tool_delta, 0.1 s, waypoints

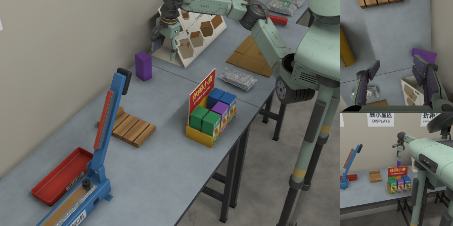R -11 1082 1542, -11 99 2, -72 -9 68, 78. Base. Camera 2098, 1 68 74, 100 -1 0

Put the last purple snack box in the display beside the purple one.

R489589528507495508500 B500500500
